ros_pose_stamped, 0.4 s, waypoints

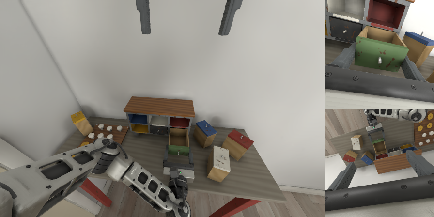R 341 15 526, 0 0 -100, 0 100 0, 110. L 411 -11 79, 100 4 0, 4 -100 0, 89. Base. Camera 125 14 530, 78 12 -62, 16 -99 0
right_pose: {position: {x: 0.3409, y: 0.0151, z: 0.5259}, orientation: {x: 0.000, y: 1.000, z: 0.001, w: 0.000}}
right_gripper: {position: 0.1100}
left_pose: {position: {x: 0.4109, y: -0.0113, z: 0.0792}, orientation: {x: -0.706, y: -0.016, z: -0.708, w: 0.015}}
left_gripper: {position: 0.0894}
base: {forward: 0.0000, left: 0.0000, turn_left: 0.000}

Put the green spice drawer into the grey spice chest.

right_pose: {position: {x: 0.3407, y: 0.0154, z: 0.5261}, orientation: {x: 0.000, y: 1.000, z: 0.001, w: 0.000}}
left_pose: {position: {x: 0.4214, y: -0.0108, z: 0.0795}, orientation: {x: -0.705, y: -0.015, z: -0.708, w: 0.015}}
left_gripper: {position: 0.0804}
